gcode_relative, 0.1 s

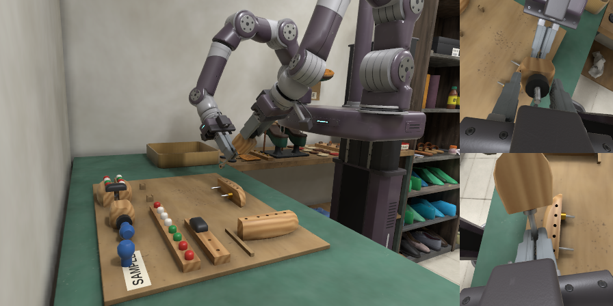R 395 -34 124, -18 69 -71, 97 26 1, 7. L 375 48 202, 18 -69 -70, -95 -32 7, 43. Base. Camera 778 733 298, -43 -88 -19, -90 44 3

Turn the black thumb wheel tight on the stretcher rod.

T1 G91 G1 X0.0 Y0.0 Z0.0 A0.0 B0.0 C0.0 S0.0
T2 G91 G1 X-0.5 Y0.5 Z-0.3 A-1.9 B8.6 C8.7 S42.9
